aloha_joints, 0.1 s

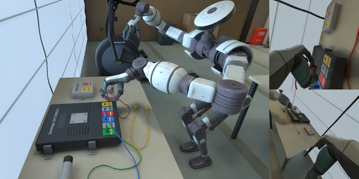R joints 126 82 -57 118 -80 81 -171, 603 -383 290, 0 0 -100, 87 50 0, 119, tips 21 -14 152, 30 130 154, 6 130 154. L joints 126 53 -89 110 31 -69 29, 880 278 115, 42 53 -73, -87 46 -17, 0, tips 25 -43 133, 29 -70 136, 9 -56 78. Torso joints 270. Base. Camera 947 1106 635, -22 -85 -48, -97 22 5
[2.190, 0.933, -1.557, 1.912, 0.534, -1.207, 0.507, 0.00, 0.025, -0.043, 0.133, 0.029, -0.070, 0.136, 0.009, -0.056, 0.078, 2.199, 1.434, -0.999, 2.065, -1.395, 1.420, -2.980, 1.00, 0.021, -0.014, 0.152, 0.030, 0.130, 0.154, 0.006, 0.130, 0.154, 0.270, 0.000, 0.000, 0.000]

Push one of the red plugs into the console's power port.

[2.195, 0.962, -1.604, 1.892, 0.426, -1.158, 0.404, 0.00, 0.026, -0.052, 0.130, 0.029, -0.060, 0.131, 0.009, -0.055, 0.079, 2.197, 1.434, -1.001, 2.065, -1.395, 1.418, -2.981, 1.00, 0.021, -0.014, 0.152, 0.030, 0.130, 0.154, 0.006, 0.130, 0.155, 0.271, 0.000, 0.000, 0.000]
